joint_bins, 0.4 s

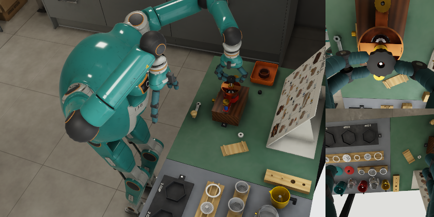R joints 133 73 -71 96 127 -115 -27, 375 -206 472, 1 0 -100, 0 100 0, 126, tips 0 -75 146, 12 74 147, -12 74 147. L joints 94 67 -69 104 -82 91 58, 470 209 191, -1 -1 -100, 100 0 -1, 32, tips 0 28 130, 12 -22 131, -12 -21 131. Torso joints 464. Base. Camera 789 -893 1352, -35 56 -75, 91 40 -12

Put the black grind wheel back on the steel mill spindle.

128 128 128 128 128 128 128 255 128 128 128 128 128 128 128 128 128 118 126 124 130 118 118 129 35 128 128 128 128 128 128 128 128 128 128 128 128 128
